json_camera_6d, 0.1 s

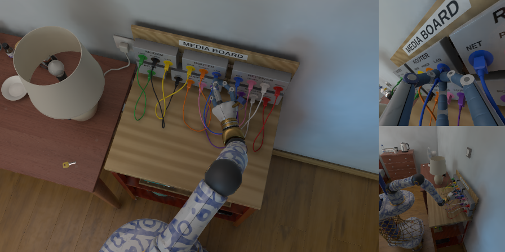R 101 -154 1436, -23 -92 32, 44 19 87, 4, tips 0 -13 146, 3 2 142, -11 9 146. Base. Camera 2248, 0 -33 -94
{"arm": {"position": [0.101, -0.154, 1.436], "rotation": [0.866, -0.341, -0.365, 0.444, 0.192, 0.875], "gripper": 0.004, "thumb": [0.000, -0.013, 0.146], "index": [0.003, 0.002, 0.142], "middle": [-0.011, 0.009, 0.146]}, "base": [0.000, 0.000, 0.000]}

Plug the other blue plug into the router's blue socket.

{"arm": {"position": [0.101, -0.157, 1.437], "rotation": [0.866, -0.341, -0.365, 0.444, 0.192, 0.875], "gripper": 0.000, "thumb": [0.000, 0.000, 0.139], "index": [-0.005, -0.003, 0.137], "middle": [0.005, -0.003, 0.135]}, "base": [0.000, 0.000, 0.000]}
